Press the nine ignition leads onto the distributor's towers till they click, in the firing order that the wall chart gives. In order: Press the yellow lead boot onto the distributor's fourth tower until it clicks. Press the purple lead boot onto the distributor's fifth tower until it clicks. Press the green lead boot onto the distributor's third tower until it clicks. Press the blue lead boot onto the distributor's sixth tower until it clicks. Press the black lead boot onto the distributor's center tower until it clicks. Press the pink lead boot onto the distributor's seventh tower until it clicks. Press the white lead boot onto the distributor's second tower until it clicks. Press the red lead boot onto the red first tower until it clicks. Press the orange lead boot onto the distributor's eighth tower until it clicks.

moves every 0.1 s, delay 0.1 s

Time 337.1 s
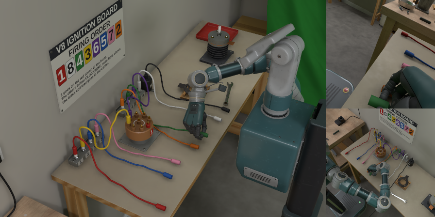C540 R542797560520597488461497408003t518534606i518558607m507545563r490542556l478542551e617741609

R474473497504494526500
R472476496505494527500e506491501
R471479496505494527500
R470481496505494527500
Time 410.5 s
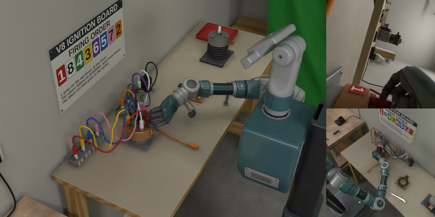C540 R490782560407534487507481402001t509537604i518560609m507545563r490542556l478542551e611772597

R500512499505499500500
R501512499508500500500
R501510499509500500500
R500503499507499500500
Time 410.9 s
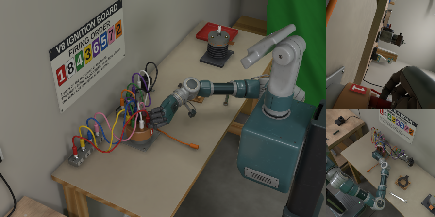C540 R490782560406534490507489401001t509536604i518560609m507545563r490542556l478542551e611769599

R500496499
R501496499
R501497499501500500500
hold
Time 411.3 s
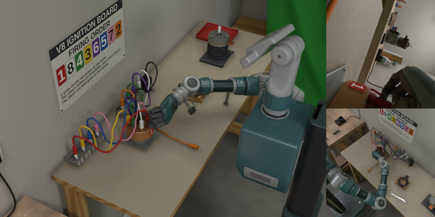C540 R489781560407535490508493401002t514536605i518559609m507545563r490542556l478542551e611768600

hold
R501498500502500501500
R501497500503500501500
R501497500503500500500
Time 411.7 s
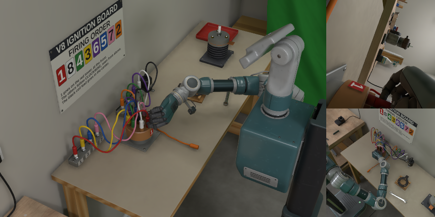C540 R489781560407534491508496400002t514535605i518559609m507545563r490542556l478542551e611767600

hold
Rt503514492r499501500
hold
R501499499
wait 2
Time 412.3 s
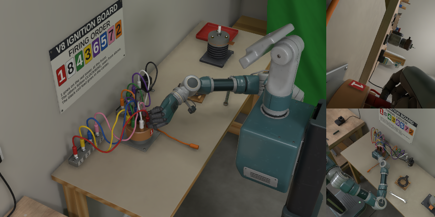C540 R489781560407535492507497400002t514535605i518559609m507545563r489543556l478542551e611767600

hold
Rt502512493i503485491
Rt501505498i501493497
R502498499t500499500i499500500
Ri499501500
Rt500498500i500501499
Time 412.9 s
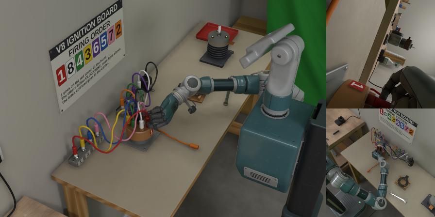C540 R490781560407535492507497400004t514534605i518561610m507545563r489543556l478542551e611767600

R500498499t500497500i500501499
Rt500495500i500504499m500500501
Rt501496501i499505499m500499505r500500503l500499501
Rt502497501m500498507r500499504l501498505
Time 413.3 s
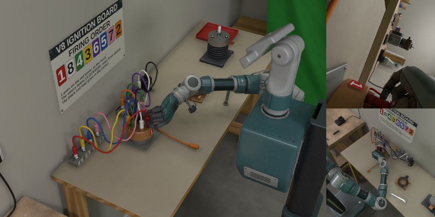C540 R490781560407535492508497400010t514530605i518564609m507545563r489543556l478542551e611767601

Rt503499501i500501500m500499507r501496505l501499504
Rt502499500m500500506r501498505l501498504
R501500498t502499500r500500504l501499505
R503500499t502499500r500501503
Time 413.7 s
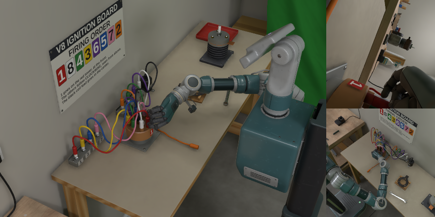C540 R490780560407535492508498400012t516528606i517567608m507543572r490540563l478539556e611767601

R507499499m499500501r500500502l500500502
R512496499t503500501r500500502
R518492499499501497500m500500501
R523489499499501493500t500501500r500500501
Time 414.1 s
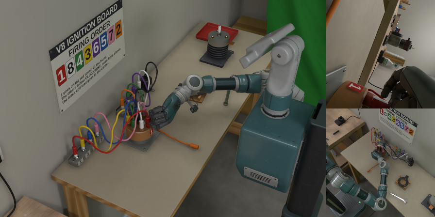C540 R493780560407535492508497400012t518528607i517567608m506543574r490541566l478539559e615764601

R525490498498503486500t499500500
R523492497497505479500
R520495496496506474500
R517498496496506473500
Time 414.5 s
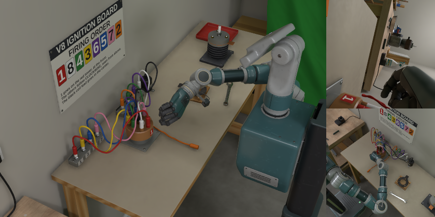C540 R503777560417555495501493400012t518528607i517567608m506543574r490541566l478539559e619752606

R515500496496506473500
R514501496496506473500
R513503496496506472500
R512504495496506472500
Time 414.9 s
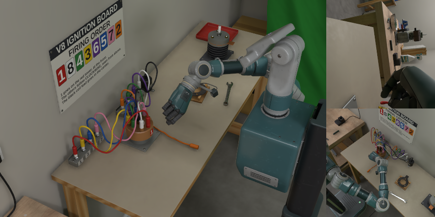C540 R511778559444582497489489401012t518528607i517567608m506543574r490541566l478539559e613749608

R512506495496506473500e480497503
R512508495496506473500
R512510495496507473500
R511512494496506473500
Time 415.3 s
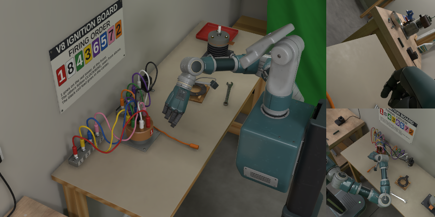C540 R517782558479598495476490403012t518528607i517567608m506543574r490541566l478539559e604749609

R512515494496506473500
R512517495497506473500
R513521495497506475500
R512524494497505478500
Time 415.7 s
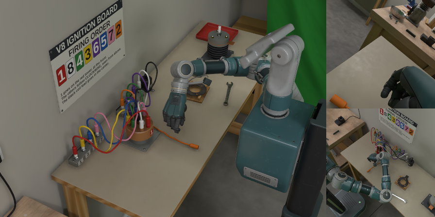C540 R523788556517598489465496406012t518528607i517567608m506543574r490541566l478539559e597752608

R512525494498503485500
R510522495499502492500
R507514497500501497500
hold
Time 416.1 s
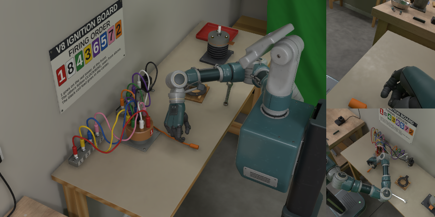C540 R528797554535593485461500408012t518528607i517567608m506543574r490541566l478539559e596755606

hold
hold
hold
R506504496
R512508494
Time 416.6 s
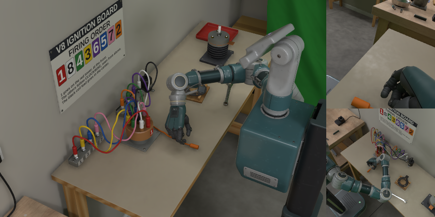C540 R529798554535593486460500408012t518528607i517567608m506543574r490541566l478539559e597755606

R516513493500501500500
R515516493
R510515494500501500500
R505512497
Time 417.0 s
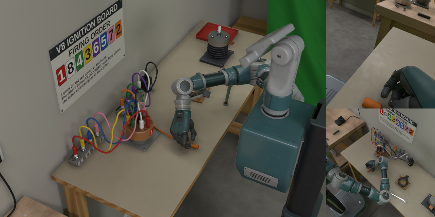C540 R535804551535593485460500408012t518528607i517567608m506543574r490541566l478539559e602757606

R502507498
hold
hold
R500499499
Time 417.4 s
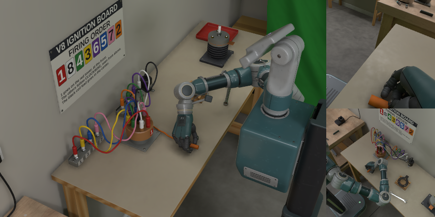C540 R535806551534593485459500409012t518528607i517567608m506543574r490541566l478539559e603757606

hold
hold
hold
R499499499
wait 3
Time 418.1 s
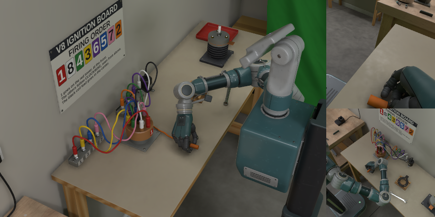C540 R535806551534593485459500409012t518528607i517567608m506543574r490541566l478539559e602757606

Rt500503500i500496500
Rt500505500i501494500
hold
Ri501494500
Ri501494500
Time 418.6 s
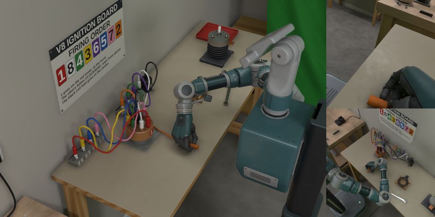C540 R535806551534593485459500409005t518532607i518561609m506543574r490541566l478539559e602757606

Rt500500499i500497498r500500499
Rt501507495i501492494m500500497r500500497l501501498
Rt502514492i503487491
Rt502515492i503487492m500500497r500500497l501501497
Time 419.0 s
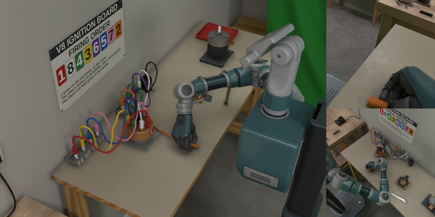C540 R535806551534593485459500409003t518533606i518558607m506543573r490541564l479539558e602757606

Rt501516492i503485492m500500497r500500497
Rm500500497r500500497l500500498
Ri503484491m500500497r500500497l500500498
Rm500500497r500500497l500500498
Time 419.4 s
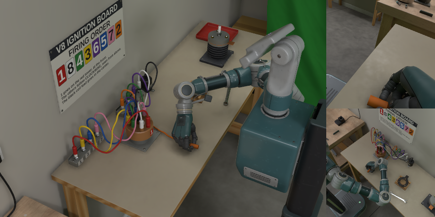C540 R535806551534593485459500409002t518534606i519558608m507544569r490541561l479540555e602757606

hold
Rt502516491m500500497r500501497l500501498
hold
hold
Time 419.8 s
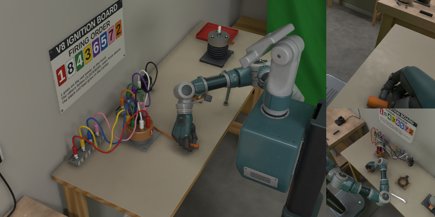C540 R535806551534593485459500409002t518534606i519558608m507544565r490541557l479540552e602757606

R500493499500500501500m500501498r499501499l500501499
R500485500500499503500e503492503
R498477502500497509500e507487505
R495473503500495515500
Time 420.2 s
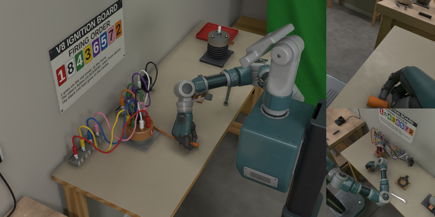C540 R535802552532594485460499408003t518534606i519558608m507545563r490542556l478542551e603754607

R492471506501493521500
R489471508501492524500
R488474510501491526500
R487477510500491527500
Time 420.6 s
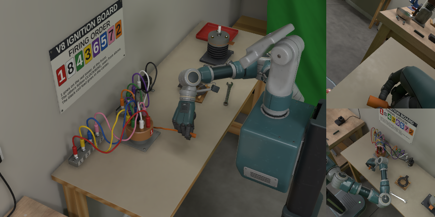C540 R530791555503599488471489405003t518534606i519558608m507545563r490542556l478542551e609749608

R485479511501491527500
R484481511501491526500
R483483510501490526500
R483485510501490527500
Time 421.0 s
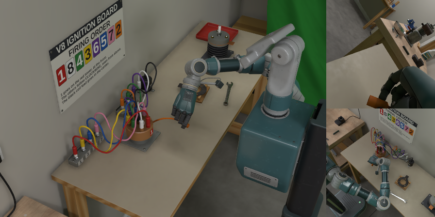C540 R522783560468594487490483402003t518534606i519558608m507545563r490542556l478542551e615748608

R482486511501491527500
R481487510501491527500e506503498
R479489509501491527500e501507497
R477490509501491527500e497514496
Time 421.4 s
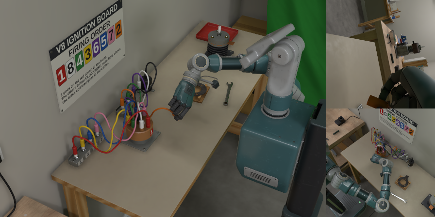C540 R513776565437575482509484402003t518534606i519558608m507545563r490542556l478542551e617749607

R474492508501491527500e491519495
R472494507501491526500
R470496504501492523500
R470499501501494519500
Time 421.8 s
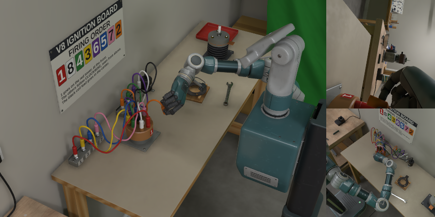C540 R501772568417548473526491404003t518534606i519558608m507545563r490542556l478542551e611759605

R473501498501496511500
R478502496
R487501495
R496500497500501500500
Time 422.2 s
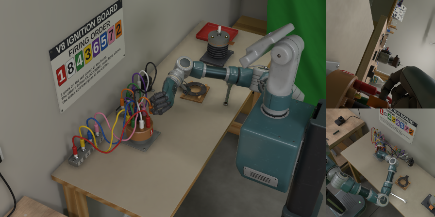C540 R490773568412536469532496405003t518534606i519558608m507545563r490542556l478542551e602764602

hold
hold
hold
Rt503516491r500501499
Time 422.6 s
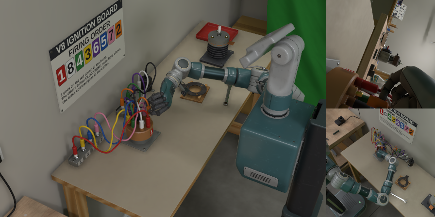C540 R490773568412536469531496405003t518534606i519558608m507545563r490542556l478542551e602764602

R500501498499500502500
R501502497497500505500
R502504497495501506500
R502504497494502507500
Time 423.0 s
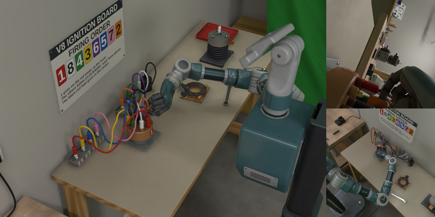C540 R490773567411532468531494405003t519534606i519558608m507545563r490543556l478542551e604767601

R501505498495502506500
R501505498
R500505499
R500504499
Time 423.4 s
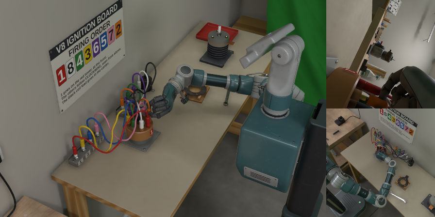C540 R490775567408524469530491405003t519534606i519558608m507545563r490543556l478542551e606771599

R500505499499500500500
R501507498497500499500
R500509498496500498500
R500511498495499497500e497512492
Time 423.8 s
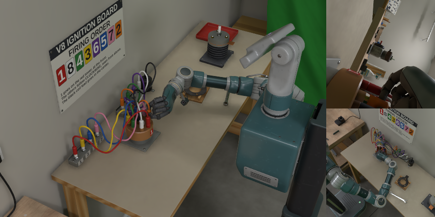C540 R490777567408524469529488405003t518534606i519558608m507545563r490543556l478542551e605772598

R500512498494499497500e497515490
R500514498494500497500e498515489
R500516498495500497500t503515491e499513490
R500518498497500498500e500513490
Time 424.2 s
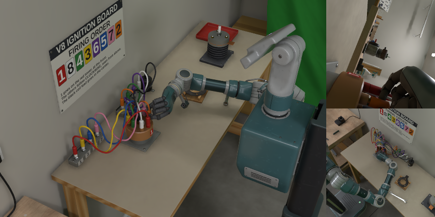C540 R490779567409524466529480407002t515534606i519558608m507545563r490543556l478542551e604777594

R501515498497500498500e500511491
R501513499495500497500e500508493
R500507499499500498500
R500500498508500502500
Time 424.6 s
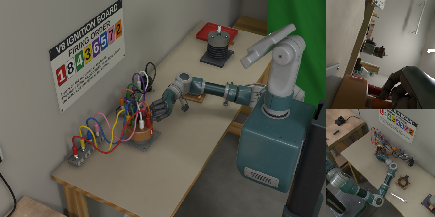C540 R490780567409523465529474408001t511535605i519558608m507545563r490543556l478542551e603779592

R501497498511500504500
hold
R501499498502500501500
R501499498501500500500
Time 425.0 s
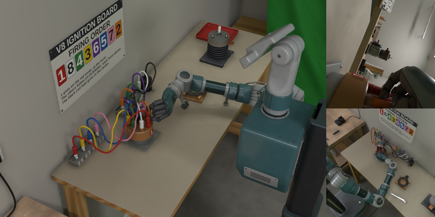C540 R490780567409524467530484406002t514535606i520558608m507545563r490543556l478542551e604778594

hold
hold
hold
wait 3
R502499498502500501500
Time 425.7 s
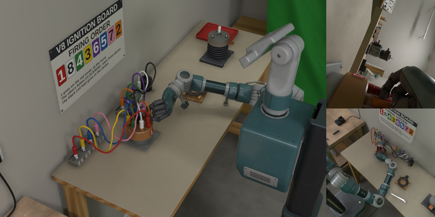C540 R490780567409524467530485406002t514535606i520558608m507545563r490543556l478542551e604777594

R502498498503500501500
R502498498503500501500t503514492
hold
hold
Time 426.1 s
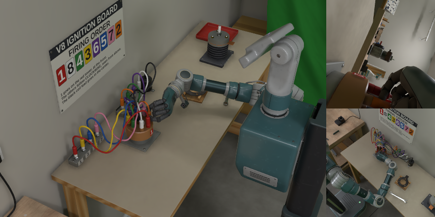C540 R490779567408524468530488405002t514534606i520558608m507545563r490543556l478542551e605777594

R501499498t502508496i501491495
R502500498t501500500i500499500
Rt500499500i500501500
R504500499t500498499i500502499
R508498501t500498499i500502499
